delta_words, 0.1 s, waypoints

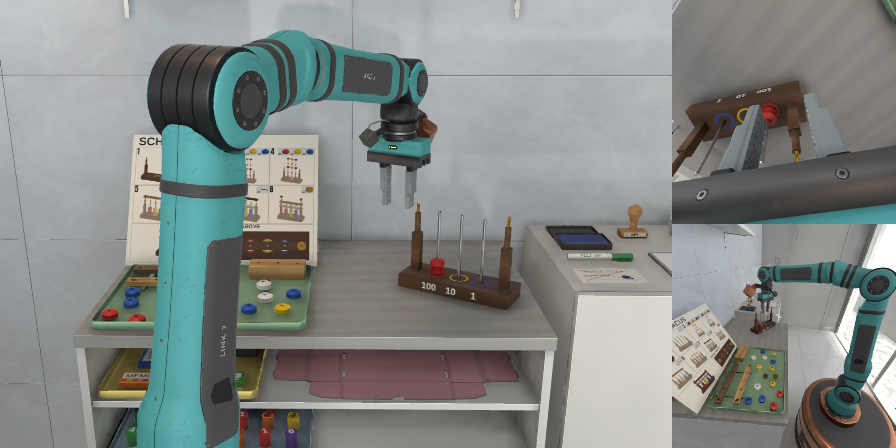R 118 399 1366, 1 100 0, -85 0 53, 38. Camera 599, 0 31 95, 100 0 0

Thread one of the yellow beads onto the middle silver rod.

R left 94 down 60 near 37 ccw 1
